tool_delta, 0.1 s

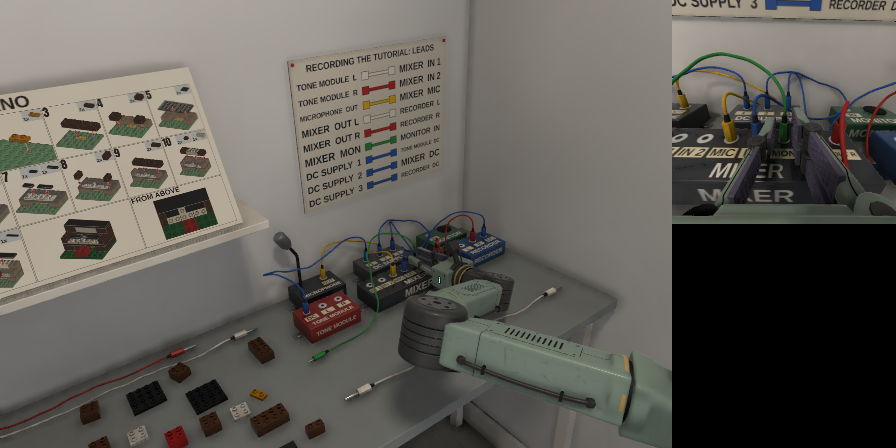R 163 637 1086, -53 11 84, 84 -2 54, 20. Base. Camera 706, -3 43 90, 100 8 0

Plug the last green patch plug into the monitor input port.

R507500487 B500500500
